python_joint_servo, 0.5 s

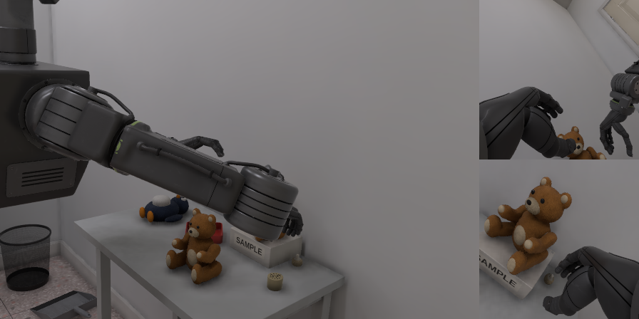R joints 62 51 -81 99 36 -48 65, 586 -193 110, 10 15 -98, 99 3 10, 40, tips 13 15 104, 18 67 106, 4 68 105, -10 69 102, -23 71 92. L joints 44 46 -62 109 -2 3 76, 526 14 257, 32 -79 -53, -49 34 -80, 44, tips 13 -12 104, 17 -68 106, 4 -69 105, -10 -69 102, -23 -71 92. Torso joints 752. Base. Camera -191 -870 562, 66 71 -25, 74 -67 6
right.servo_j([1.080, 0.891, -1.418, 1.736, 0.630, -0.841, 1.141])
right.gripper.move(0.040)
right.move_thumb(0.013, 0.015, 0.104)
right.move_index(0.018, 0.067, 0.106)
right.move_middle(0.004, 0.068, 0.105)
right.move_ring(-0.010, 0.069, 0.102)
right.move_little(-0.023, 0.071, 0.092)
left.servo_j([0.760, 0.805, -1.075, 1.902, -0.029, 0.048, 1.332])
left.gripper.move(0.044)
left.move_thumb(0.013, -0.012, 0.104)
left.move_index(0.017, -0.068, 0.106)
left.move_middle(0.004, -0.069, 0.105)
left.move_ring(-0.010, -0.069, 0.102)
left.move_little(-0.023, -0.071, 0.092)
torso.move(0.752)
base.move(0.000, 0.000, 0.000)

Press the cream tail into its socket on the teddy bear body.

right.servo_j([1.187, 0.647, -1.527, 1.265, 0.907, -0.739, 0.715])
right.gripper.move(0.046)
right.move_thumb(0.013, 0.010, 0.104)
right.move_index(0.018, 0.069, 0.106)
right.move_little(-0.023, 0.071, 0.091)
left.servo_j([1.169, 0.720, -1.271, 1.509, -0.195, 0.618, 1.406])
left.gripper.move(0.046)
left.move_thumb(0.013, -0.010, 0.104)
left.move_index(0.017, -0.069, 0.106)
